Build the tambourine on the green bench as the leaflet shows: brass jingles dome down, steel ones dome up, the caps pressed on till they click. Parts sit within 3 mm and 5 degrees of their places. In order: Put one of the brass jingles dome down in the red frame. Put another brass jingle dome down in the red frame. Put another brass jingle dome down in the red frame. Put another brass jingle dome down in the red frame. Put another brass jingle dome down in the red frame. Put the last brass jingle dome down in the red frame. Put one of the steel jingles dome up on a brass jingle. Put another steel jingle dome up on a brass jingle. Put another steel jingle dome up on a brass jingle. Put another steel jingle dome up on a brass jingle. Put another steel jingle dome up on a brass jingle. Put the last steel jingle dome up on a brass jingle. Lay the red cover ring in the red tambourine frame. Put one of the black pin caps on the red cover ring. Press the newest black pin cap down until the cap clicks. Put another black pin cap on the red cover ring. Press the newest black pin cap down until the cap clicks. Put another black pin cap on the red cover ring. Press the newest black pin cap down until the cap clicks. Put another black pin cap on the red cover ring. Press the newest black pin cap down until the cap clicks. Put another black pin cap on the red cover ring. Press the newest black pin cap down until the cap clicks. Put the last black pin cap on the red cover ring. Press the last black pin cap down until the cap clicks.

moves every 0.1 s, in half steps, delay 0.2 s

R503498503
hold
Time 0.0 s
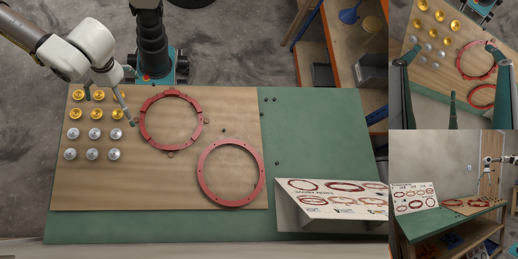C571 R451699342500600500600500500175t500404700i583548700m417548700e372620383

hold
hold
R501498502
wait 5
R501506504t500506500i495497500m505497500
R498516504t500512500i490494500m510494500
R493534508t500512500i490494500m510494500
R488550510t500511500i491495500m509495500
R486566514t500511500i490495500m510495500
R481576515t500511500i491495500m509495500
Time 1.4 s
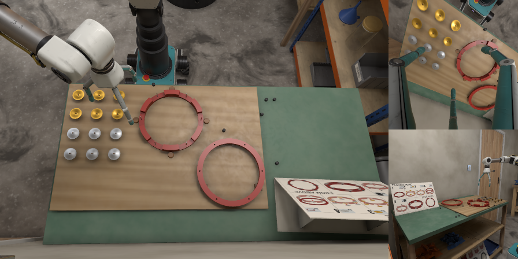C571 R451702342500600500600500500154t500417700i572542700m428542700e371622383

R481582515t500511500i491495500m509495500
R480584516t500511500i491494500m509494500
R480586516t500511500i491494500m509494500
R480586516t500511500i490494500m510494500
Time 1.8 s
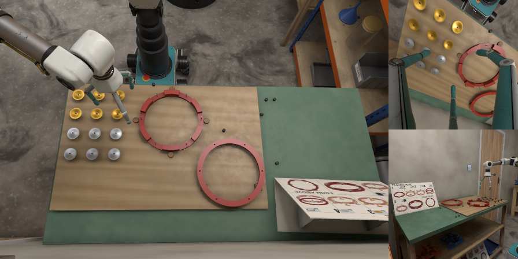C571 R448713344500600500600500500130t500430700i562536700m438536700e368626382

R480584516498498501500t500511500i490495500m510495500e483534495
R481584515t500511500i490495500m510495500
R481584515t500512500i490494500m510494500
R480584516t500512494i490494499m510494499
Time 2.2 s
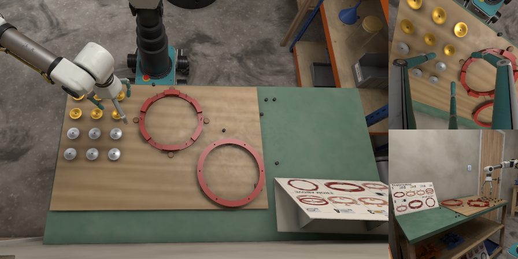C571 R444729347500600500600500500097t500446700i548528700m452528700e365634381

R481578515t500512482i490494488m510494488
R484568513t500512472i490494478m510494478
R489552512t500504487i493496478m507496478
R493536508t500503490
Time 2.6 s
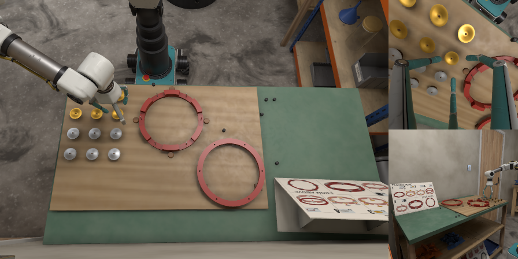C571 R440742349500600500600500501063t500464687i533519692m467519692e363640380

R497520505t500502498i498499501m502499501
Rt500510493i491495500m509495500
Rt500502500i496498498m504498498
R501498502t500505499i492495493m508495493
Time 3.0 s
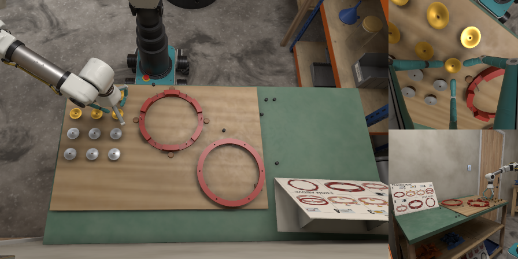C571 R439748350500600500600500501052t500469673i528516676m472516676e362642379

Rt500508497i489494492m511494492
hold
Rt500502498i501500497m499500497
Rt500493500i510506499m490505499
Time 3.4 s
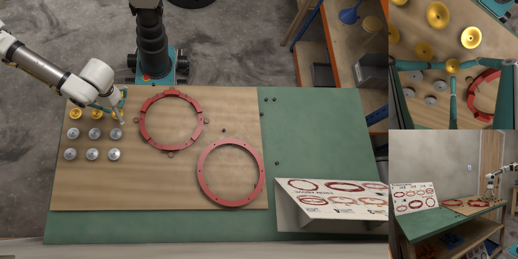C571 R439749350500600500600500501024t500479669i515509669m485509669e362642379

Rt500488502i514508502m486508502
hold
Rt500495502m495503502
hold
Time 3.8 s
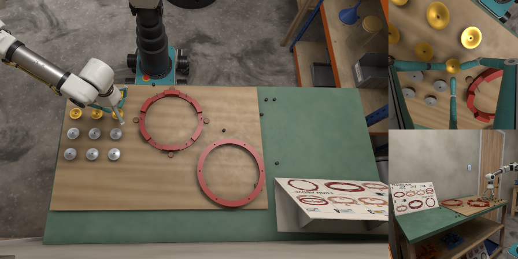C571 R439749350500600500600500501044t500471669i524514669m476514669e362642379

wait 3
R503496503
hold
hold
R503510503
R501522502
R501532502
R501530502
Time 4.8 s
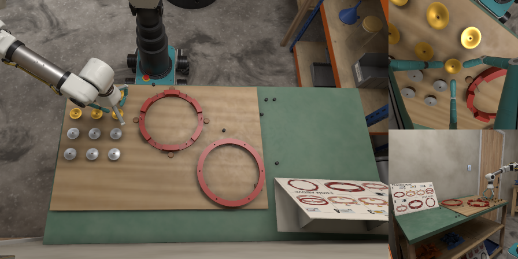C571 R439749350500600500600500501050t500469670i527516670m473516670e363643379

R501520502
hold
hold
Rt500503497i498499497m502499497
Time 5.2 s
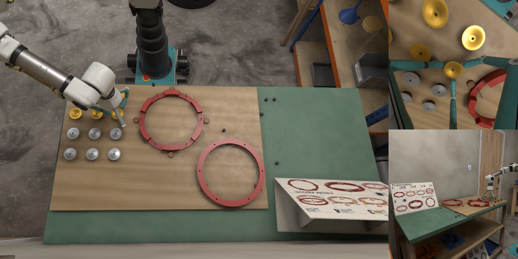C571 R439754350500600500600500501050t500469670i527516670m473516670e363645378

Rt500505497i496497497m504498497
Ri496498498m504498498
Rt500505500i496498500m505497500
Rt500505500i496498500
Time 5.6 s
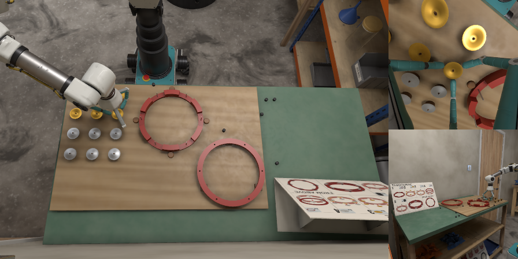C571 R439754350500600500600500501043t500472668i524514667m476514667e363645378

Rt500501500i500500501m501500500
Rt500502498i497498499m503498498
Rt500503497i496497497m505497497
Rt500503498
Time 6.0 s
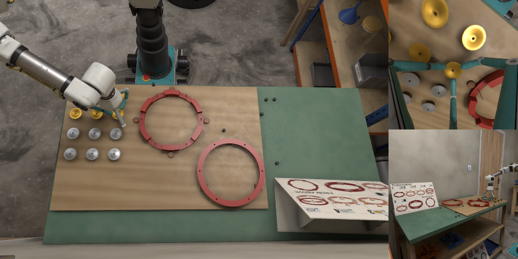C571 R439754350500600500600500501037t500476668i522513668m478513668e363645378

Rt500503499i495498498
Ri496498499m504498499
hold
Rt500502500
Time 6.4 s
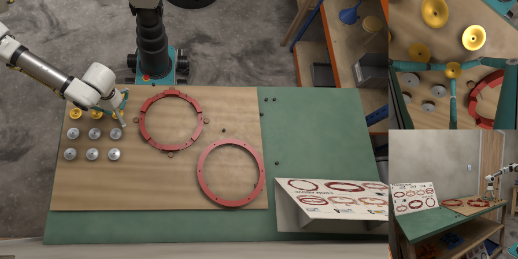C571 R439754350500600500600500501036t500477666i522512667m478512667e363645378

hold
hold
R503480503t500503499i495497498m506497498e498488504
R504460502t500504499i494497498e496476508
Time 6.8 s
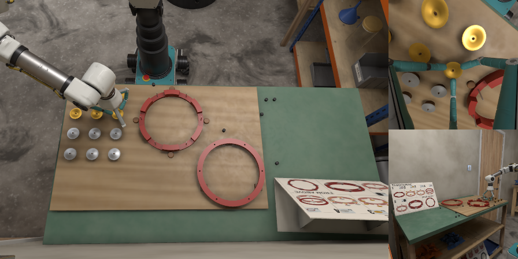C571 R439754350500600500600500501036t500477666i522512667m478512667e363645378

R511438501t500503499i495498498m505497498
R523428500t500502499i496498498
R551440500
R581460499
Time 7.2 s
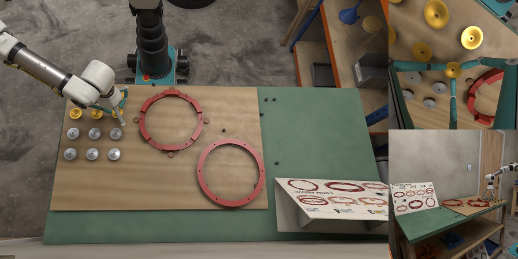C571 R440748350500600500600500501036t500477667i522512667m478512667e363640379

R608482498m504498498
R627494496
R636500496
R641502497e620510458
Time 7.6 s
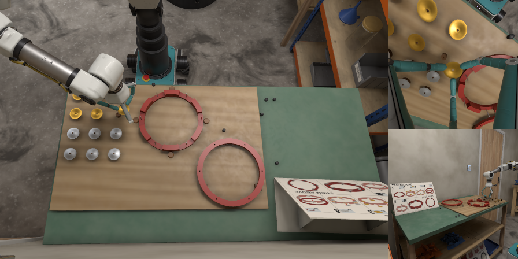C571 R452742349500600500600501500036t500477667i522512667m478512667e376638374

R640502495e619508466
R640502495
R640502495500500497500
R640502495
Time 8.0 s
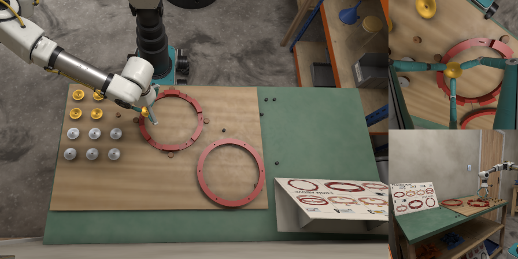C571 R474742348499600500600501501036t500477666i522512667m478512667e396639367

R638502497
R640502498
R637502498
R631502497
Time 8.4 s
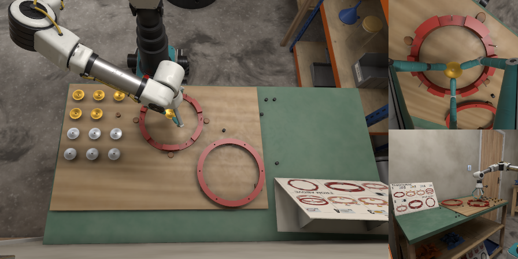C571 R497743347500600501600500500036t500477666i522512667m478512667e417643365

R608502498
R583500498
R550500501
hold
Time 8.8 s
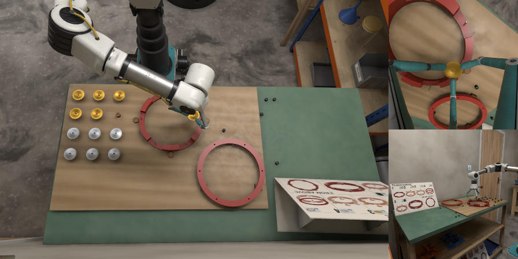C571 R517744346500600501600500500036t500477666i522512667m478512667e434648366

hold
hold
hold
hold
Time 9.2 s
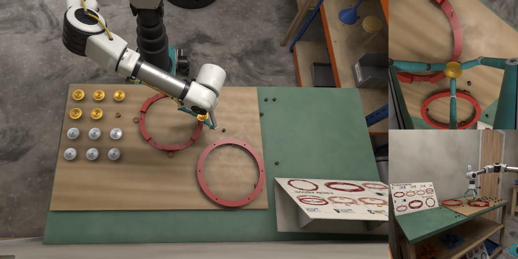C571 R521744346500600500600500501036t500477666i522512667m478512667e437648367

hold
hold
hold
R498498501
Ri496499499
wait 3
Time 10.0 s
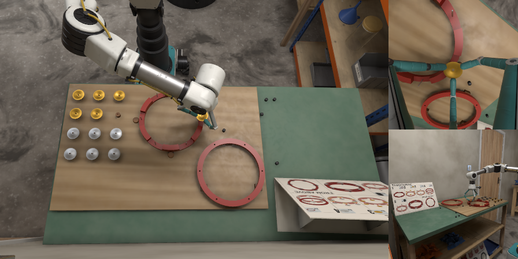C571 R521744346500600500600500501036t500477666i522512667m478512667e437648367

R501500502
R500504500
R500508500
R500512500
R500512503
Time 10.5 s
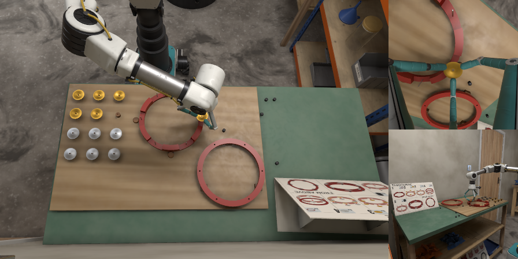C571 R521745346500600500600500501036t500477666i522512667m478512667e437649367

R500512503
R500512503
R501512502
R501512502
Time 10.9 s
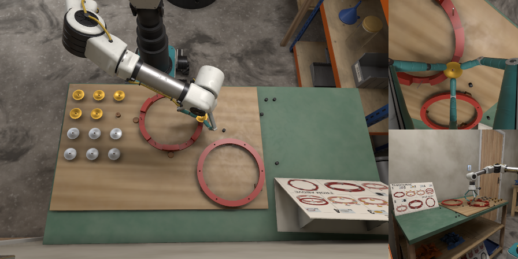C571 R520747346500600500600500501036t500477666i522512667m478512667e437650366

R501512502
R501512502
R501512502
R501512502
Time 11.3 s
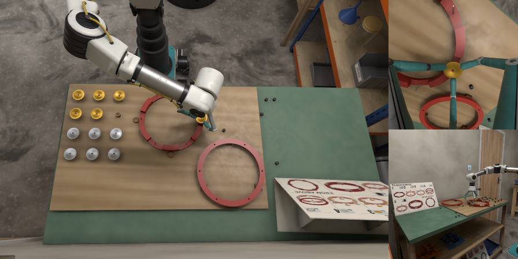C571 R521749346500600500600500500036t500477666i522512667m478512667e437651366

R501512502
R500512503
R500512503
R500514503
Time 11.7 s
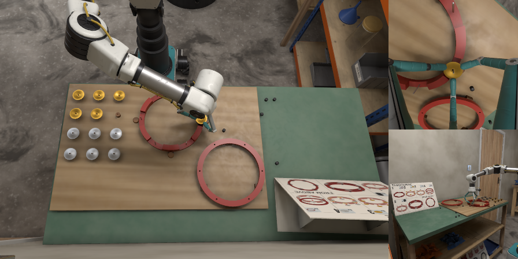C571 R521751345500600500600500500036t500477666i522512667m478512667e437652366

R501514502
R501512502
R501512502
Rt500501500i498499500m503499499
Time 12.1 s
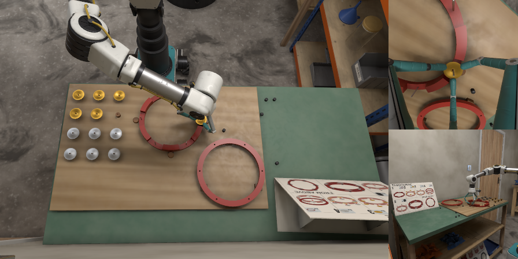C571 R520754346500600500600500500036t500477666i522512667m478512667e438654366

Rt500501500i499500500m500500501
R501500502t500499500i501501500m499501500
Rt500498500i502501500m498501500
Rt500497500i503501500m497501500
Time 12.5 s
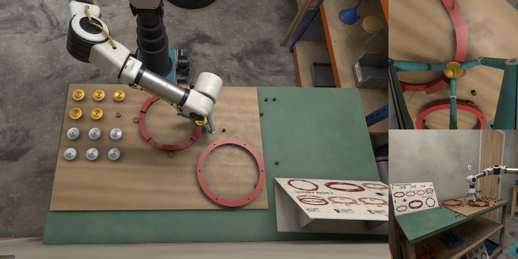C571 R521755345500600500600500500036t500477666i522513668m478513668e438654366

Rt500494503i505503503m495503503
Rt500494503
hold
Rt500498501
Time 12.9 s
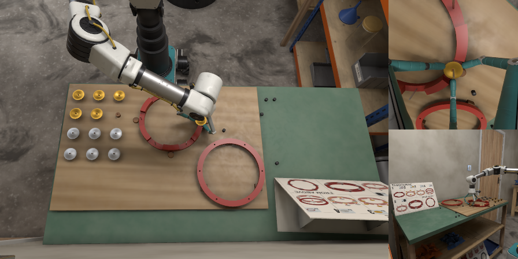C571 R521755345500600500600500500048t500471669i527516670m473515670e438655366

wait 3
R501478502
R500458503
R489430506
R472418513
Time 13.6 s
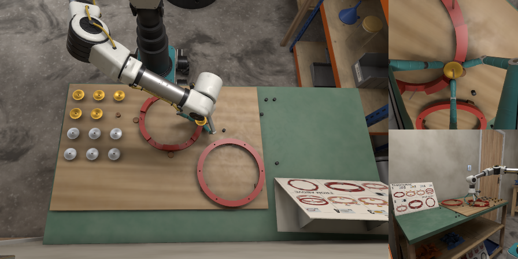C571 R521754345500600500600500501050t500469670i527516671m473516671e437653366

R437430520
R404456528
R379480535
R369492538
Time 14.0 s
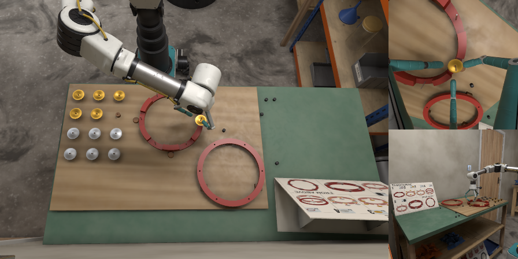C571 R515742347501600500600499500050t500469670i527516671m473516671e428645366

R366496541e377468504
R366498541
R364498542
R364498542
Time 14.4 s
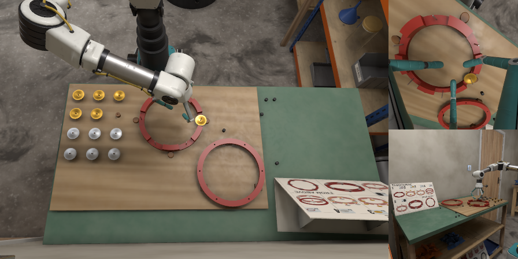C571 R494741353501600499600499501050t500469670i527516671m473516671e407639366

R367498542
R367498542
R367502542
R368508539
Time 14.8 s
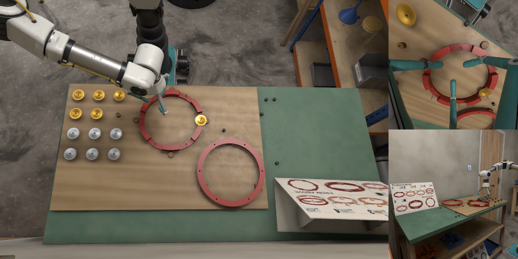C571 R472741360501600500600499500050t500469670i527516671m473516671e386636370

R372522539e388506552
R381534537e398514551
R404538531e421518543
R430534525500498503500e440522530
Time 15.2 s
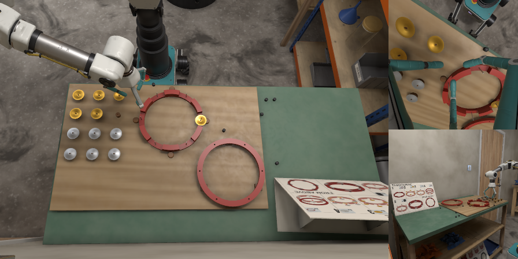C571 R450743366501600500600499501050t500469670i527516671m473516671e367636379

R462520513
R483508508
hold
hold
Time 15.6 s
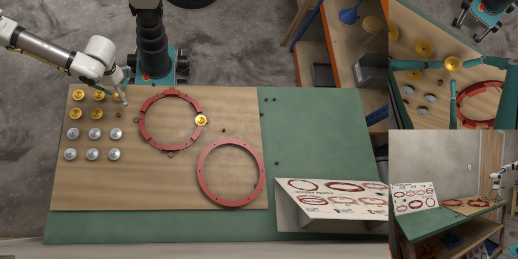C571 R439748369500600500600500501050t500469670i527516671m473516671e359638383

hold
hold
hold
hold
hold
